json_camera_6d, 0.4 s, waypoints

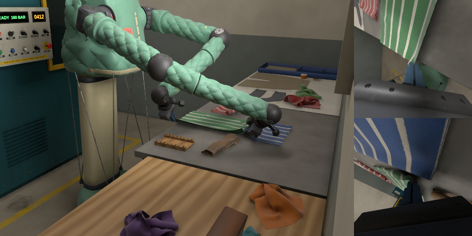R 330 63 1598, -31 38 87, -37 80 -48, 2. L -19 2 1750, 29 52 80, -35 84 -42, 2. Base. Camera 1393, 2 -95 -32
{"right": {"position": [0.330, 0.063, 1.598], "rotation": [0.876, 0.469, 0.110, -0.367, 0.799, -0.477], "gripper": 0.002}, "left": {"position": [-0.019, 0.002, 1.750], "rotation": [0.892, 0.159, -0.424, -0.348, 0.839, -0.418], "gripper": 0.002}, "base": [0.000, 0.000, 0.000]}

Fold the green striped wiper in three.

{"right": {"position": [0.330, 0.063, 1.598], "rotation": [0.876, 0.469, 0.112, -0.368, 0.799, -0.476], "gripper": 0.012}, "left": {"position": [-0.019, 0.003, 1.750], "rotation": [0.892, 0.159, -0.424, -0.348, 0.840, -0.416], "gripper": 0.012}, "base": [0.000, 0.000, 0.000]}
